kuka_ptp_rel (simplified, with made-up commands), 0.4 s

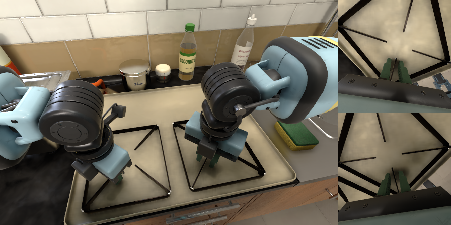R joints 135 41 -101 128 -84 82 -51, 396 -149 868, 0 0 -100, -69 -73 0, 23. L joints 129 28 -96 121 94 -85 48, 405 77 862, 1 0 -100, -69 -72 0, 20. Torso joints 329. Base. Head -12 45. Camera 218 -17 1232, 69 -15 -71, -21 -98 0

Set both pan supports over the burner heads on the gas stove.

R: PTP_REL {A1 -0.06, A2 0.01, A3 -0.03, A4 -0.06, A5 -0.08, A6 -0.03, A7 -0.06}
R: GRIP(0.1)
L: GRIP(0.0)
